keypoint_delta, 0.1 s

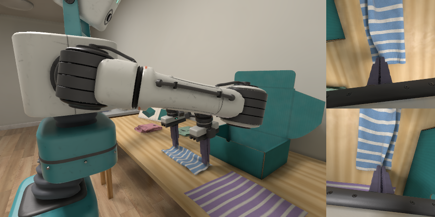R 185 366 667, 10 99 7, 82 -12 55, 2. L 67 367 847, 9 99 7, -83 12 -55, 2. Base. Camera 405, 0 20 98, 100 0 0

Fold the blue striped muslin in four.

R491494493529496521521493515 L491494494528496520519493514 B500500500
